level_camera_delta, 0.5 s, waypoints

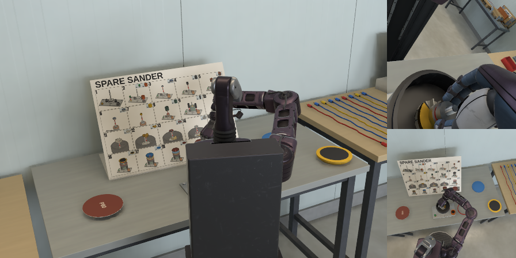R 47 800 1544, 0 100 0, -58 0 -81, 23, tips 12 21 105, 19 56 105, 5 56 105, -8 33 55, -18 32 50. Base. Camera 952, -1 42 91, 100 4 0

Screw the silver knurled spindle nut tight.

R500500499500589500483t501508498i500495499m500494499r500500499l500500500 B500500500
